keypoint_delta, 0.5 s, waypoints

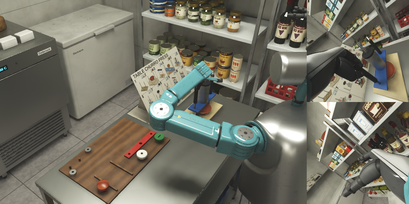R 651 444 1319, -81 -3 58, 58 2 81, 96, tips 15 -12 123, 21 106 124, 4 106 125. L 213 767 1181, -1 98 22, 1 22 -98, 10, tips 14 -33 124, 24 -58 125, 7 -60 125. Base. Camera 991, 0 59 81, 100 0 0

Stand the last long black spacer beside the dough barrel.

R500500500 L500535500500497510500502490t502484494i498508497m500507497
